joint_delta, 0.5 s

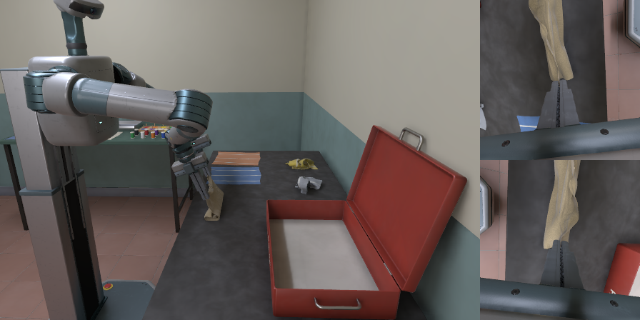R joints 86 12 -120 124 -132 75 33, 477 -3 92, 36 5 -93, 93 0 36, 2. L joints 46 48 -72 139 -142 95 -9, 460 194 111, 36 -5 -93, -93 0 -36, 2. Torso joints 786. Base. Camera 665 -1166 625, -4 95 -31, 100 4 -1

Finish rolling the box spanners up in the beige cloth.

R450476466521398566566498 L425513451523347470518498 B500500500
